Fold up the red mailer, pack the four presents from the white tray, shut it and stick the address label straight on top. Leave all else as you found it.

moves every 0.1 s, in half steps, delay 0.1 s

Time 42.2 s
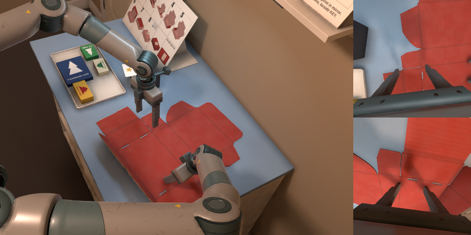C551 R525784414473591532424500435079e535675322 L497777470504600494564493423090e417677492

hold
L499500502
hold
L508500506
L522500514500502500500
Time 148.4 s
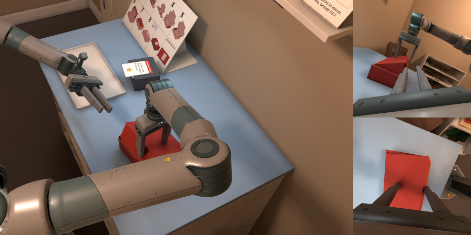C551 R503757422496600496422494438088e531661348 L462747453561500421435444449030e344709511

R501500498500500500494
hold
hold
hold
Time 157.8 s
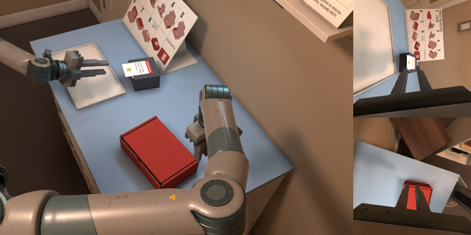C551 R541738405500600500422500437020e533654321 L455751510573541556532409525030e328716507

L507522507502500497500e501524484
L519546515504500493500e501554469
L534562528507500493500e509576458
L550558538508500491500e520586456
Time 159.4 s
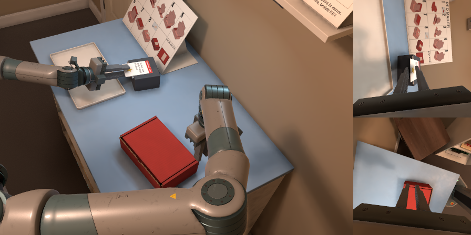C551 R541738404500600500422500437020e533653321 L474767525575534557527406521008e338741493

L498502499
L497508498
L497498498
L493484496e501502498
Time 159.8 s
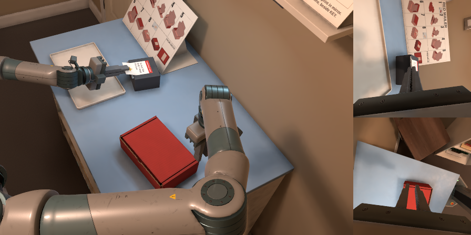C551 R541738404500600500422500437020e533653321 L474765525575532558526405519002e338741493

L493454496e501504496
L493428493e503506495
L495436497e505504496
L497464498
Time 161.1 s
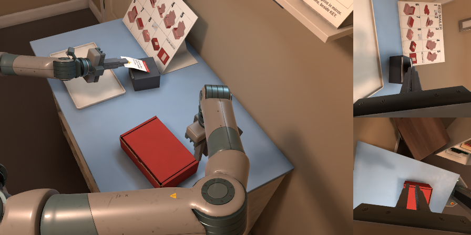C551 R541738404500600500422500437020e533653321 L473755524574534557527406521000e338738494

L504402479e525492509
L515392438e551502503
L528412396502496497500e580522488
L537444364506490494500e608554456
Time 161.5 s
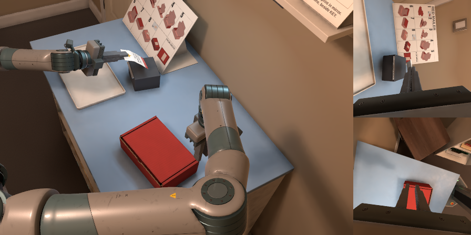C551 R541738405500600500422500437020e533653321 L474742521575534557527406521000e341736496

L543470348510484492500e628578426
L544484340512480489500e637586401
L543490337512478489500e641582385
L543492337512478489500e637574370
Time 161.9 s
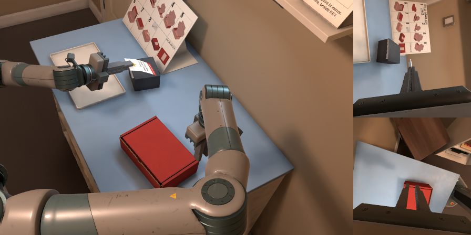C551 R541738404500600500422500437020e533653321 L481735496571529564522404518000e361747486

L542492338512480489500e625578340
L542492338513480487500e608580308
R488500511 L542498338512480489500e593566302
R465502535 L541506340512478489500e590532334
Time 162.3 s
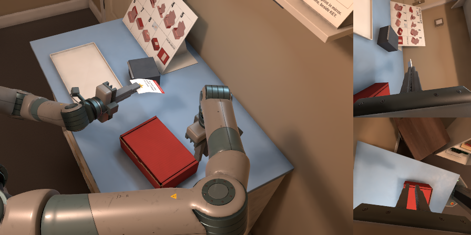C551 R541738404500600500422500437020e533653321 L489734468564519574514402514000e383761460

R443508561 L538522345512480489500e580510361
R427512581 L537546354513480487500e567502377
R420512591 L533564366511484491500e563490405
R417512593 L529572387507490493500e562474445
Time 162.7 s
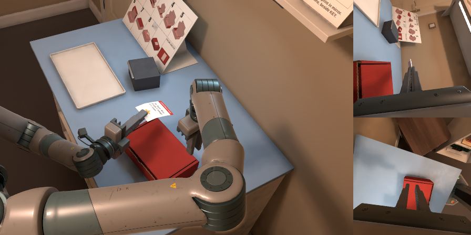C551 R534740413500600500422500437020e533653330 L496738441555510583506400508000e397766433

R420512588 L521566413e558466481
R426512578 L513550444e548468500
R441510564 L507532468e533476505
R456504545 Le518486505
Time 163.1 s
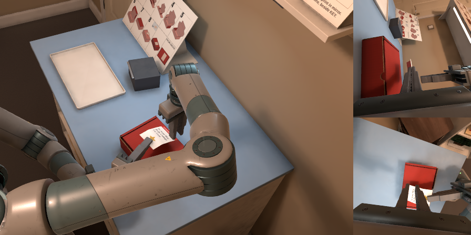C551 R521742428500600500422500437020e530653347 L501750424551504586502400504000e407761426

R472500527
hold
hold
hold
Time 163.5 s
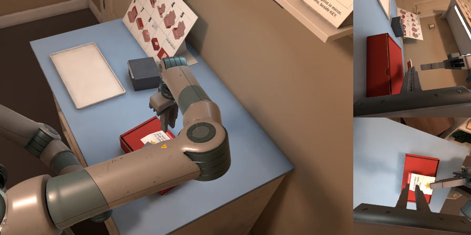C551 R515743434500600500422500437020e528653353 L501752422552505585502400504000e410759426

hold
hold
hold
L496498502
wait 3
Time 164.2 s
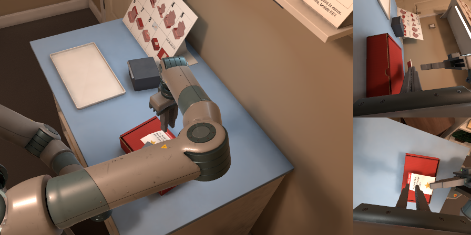C551 R515743434500600500422500437020e528653353 L501752423552505585503400505000e409759426

R497532501 L498522503500502500500e482514495
R497566501 L496546507500504500500e464526488
R497594501 L496556507e463528487
R497596501 L498546503
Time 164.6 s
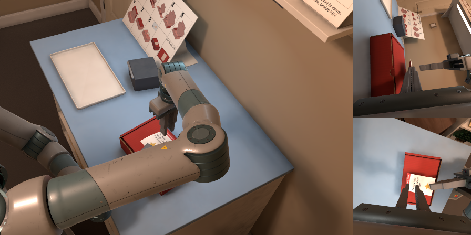C551 R515750434500600500422500437020e528656354 L501756423553505585503400505000e407761426

R497584501 L499526502
R497568498 L498512499
R498548499
R498532499
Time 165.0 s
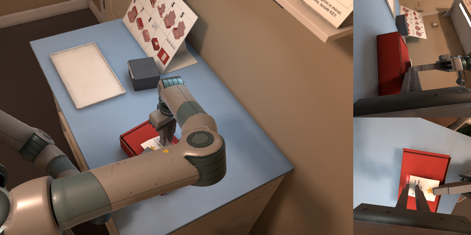C551 R515765434500600500422500437020e528665357 L501761424553505585503400504000e404764424

R497516501
R497514501 L496494499500500500515
L497486501
L496480499
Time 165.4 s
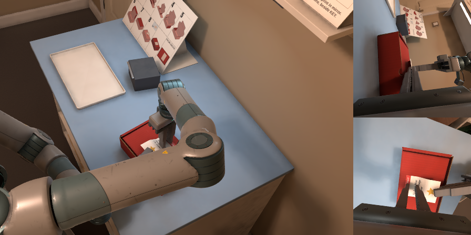C551 R515767434500600500422500437020e528667357 L501761423553506584503400505015e403764424

L488484492
L474492481e499500504
L459494468e496502502
R498502499 L449490469501500498500e496502507
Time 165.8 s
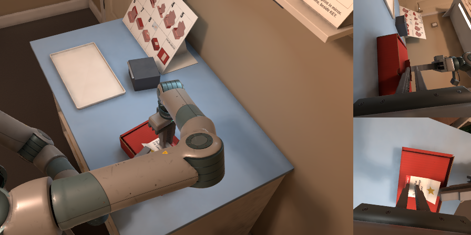C551 R515767434501600500422501437020e528667357 L500759422553506584503400505015e403764424

R497486498 L440478482e473514504
R492466494 L431462502e448528499
R472454481 L422446523e419542492
R451456462 L415438537e403548484
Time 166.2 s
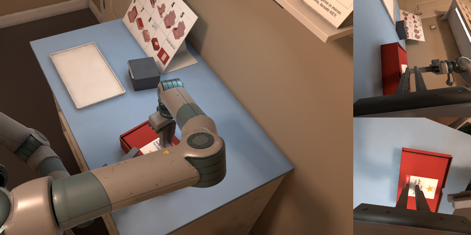C551 R515764434500600500422500437020e529666356 L489755419554506584503400505015e399766425

R437480451 L414436551e393548477
R437506451 L417438560501498498540e393544470
R454526465 L429444561501498498540e402536467
R473536480 L438452555503498499528e423524478
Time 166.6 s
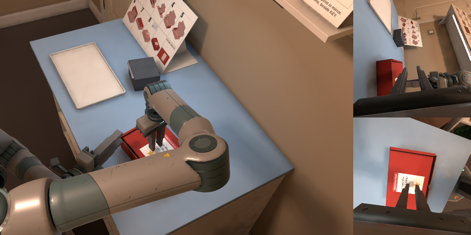C551 R505762426501600501422501437020e530662352 L475745427554507584503400506048e382774421

R488536492 L454464541
R495530497 L468476527
R496518499 L483486515
R498500499
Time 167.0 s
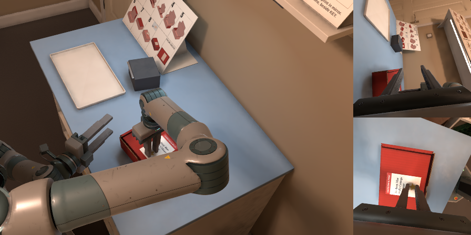C551 R503767425500600500422500437020e530665352 L467739434554506584503400505060e371777419

R499468497
R503430492e500458486
R514400471e504438457
R526394443500500500540e509434425
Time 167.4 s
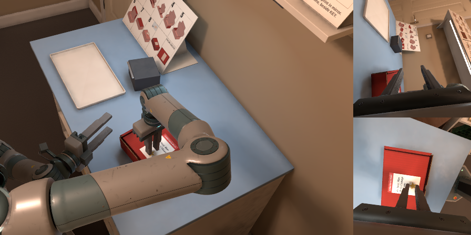C551 R503761424500600500422500437020e530663351 L467739435553506584503400504060e371778420

R542400418
R549410408
R547422411
R539434423
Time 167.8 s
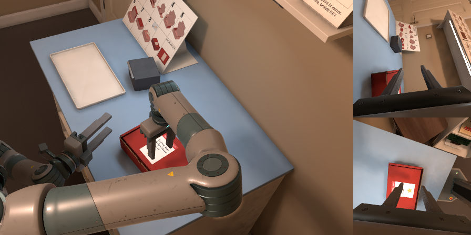C551 R511744410500600501422501437060e532652334 L467739434553505584503400504060e371778419

R529450445
R517466463
R508482481
hold
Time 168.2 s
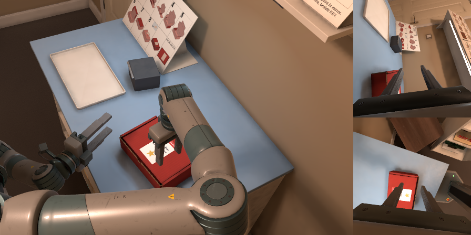C551 R516736401500600501422501437060e532649320 L467739434553505584503400504060e371778420

hold
hold
hold
hold
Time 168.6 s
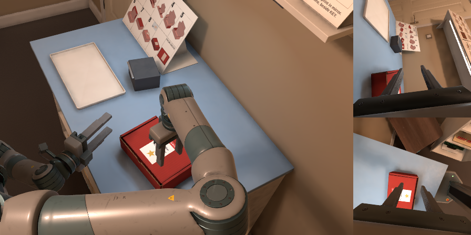C551 R516736400500600500422500437060e532649319 L467739435553505584503400504060e371778420

hold
hold
hold
hold
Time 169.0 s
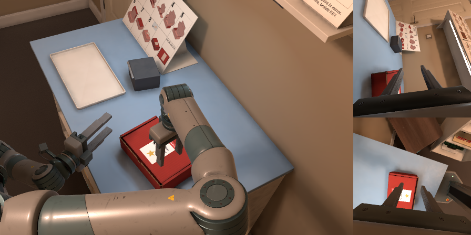C551 R516736400500600500422500437060e532649319 L467739435553505584503400504060e371778419

done
